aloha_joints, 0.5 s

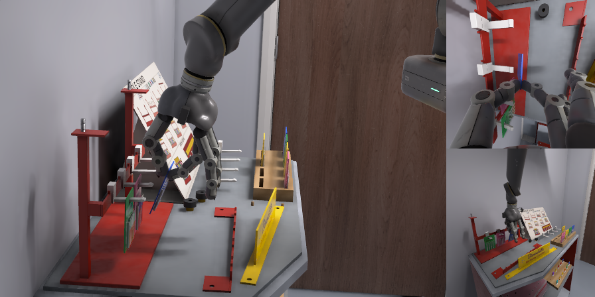R joints -39 55 -47 108 54 33 143, 647 -24 160, 24 -16 -96, -93 25 -28, 0, tips 0 -11 175, 30 95 176, 0 9 178, -30 94 176. Torso joints 922. Base. Camera 775 1270 564, -17 -95 -27, -99 17 4
[-0.679, 0.957, -0.816, 1.881, 0.939, 0.570, 2.494, 0.00, 0.000, -0.011, 0.175, 0.030, 0.095, 0.176, 0.000, 0.009, 0.178, -0.030, 0.094, 0.176, 0.922, 0.000, 0.000, 0.000]

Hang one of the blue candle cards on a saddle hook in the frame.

[-0.676, 1.000, -0.839, 1.826, 0.925, 0.595, 2.539, 0.00, 0.000, -0.003, 0.171, 0.030, 0.095, 0.176, 0.000, -0.005, 0.171, -0.030, 0.094, 0.176, 0.922, 0.000, 0.000, 0.000]
